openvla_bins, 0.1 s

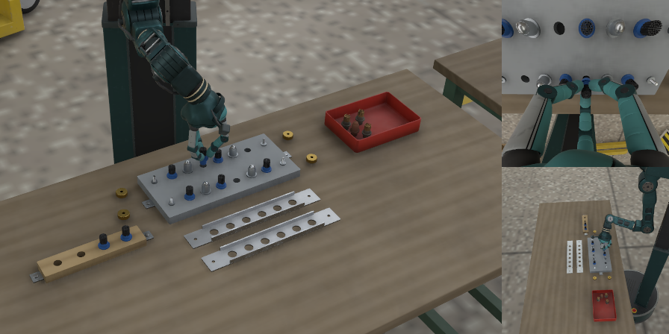R -107 -36 1905, -3 78 63, -100 -1 -4, 11, tips 0 -12 153, 13 8 152, -13 7 153. Base. Camera 1229, 4 -78 -63

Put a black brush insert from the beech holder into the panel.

128 129 129 128 128 128 0 128 128 128 128 128 128 128 128 128 128 128 128
